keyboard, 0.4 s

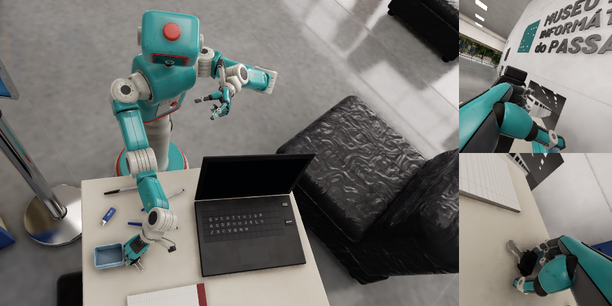R -62 977 198, -8 99 -7, -73 -11 -68, 27, tips 10 5 82, 10 56 83, 4 29 49, -6 26 43, -14 26 39. L 77 647 494, -83 10 -54, -50 29 82, 47, tips 10 8 81, 10 -69 82, 4 -29 49, -7 -26 44, -14 -26 39. Camera 994, 18 85 49, 98 -21 0

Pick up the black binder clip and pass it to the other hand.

R> f1 x6 thumb 0 5 0 index 0 -4 0
